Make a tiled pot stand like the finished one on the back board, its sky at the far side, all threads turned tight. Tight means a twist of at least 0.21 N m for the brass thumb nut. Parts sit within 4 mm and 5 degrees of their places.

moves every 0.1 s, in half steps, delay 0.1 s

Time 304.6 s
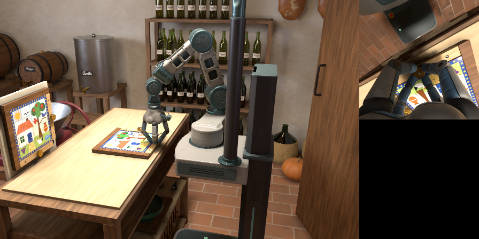C520 R468657610500600500400500510022t500480656i520500657m500521657r479500657e520542615

R502498501499616502500e502498504
R502498501500616500500
R500498500501616498500
R502498501500616500500
R502498501499616502500
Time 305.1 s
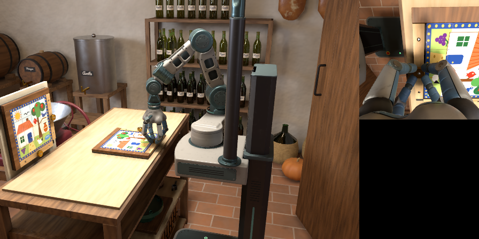C520 R468657610500600500460500592022t500480656i520500657m500521657r479500657e521542615

R502498501500616500500e500498503
R502498501500616500500
R502498501500612500500t500527483
R502498501500590500500
R500498500500564500500
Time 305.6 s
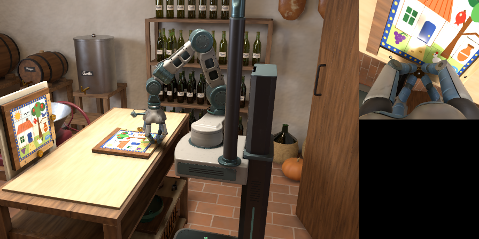C520 R468657610500600500560500580022t500480656i520500657m500520657r479500657e521542615

R500498500500534500500
hold
hold
hold
hold
hold
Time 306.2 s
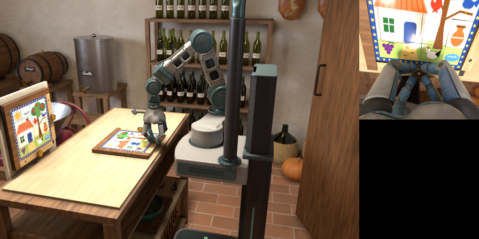C520 R468657610500600500580500560022t500480656i520500657m500520657r479500657e521543615

R502496501
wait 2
Rt500514493i476500486m500476486r524500486
R500494500t500501500i501500500m500501500r501500500
R500492500t500498500i502500500m500502500r498500500
R500486500t500496500i504500500m500504500r496500500
R500474500t500490500i511500500m500510500r489500500
R502462504t500478501i523500500m500522500r478500500
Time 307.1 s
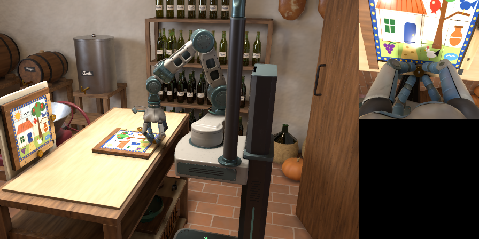C520 R468655610500600500580500560029t500476656i524500657m500524657r476500657e522542615

R505464526t500482501i519500500m500519500r482500500
R509472553m500512500
R513472584
R516464606
R519458622
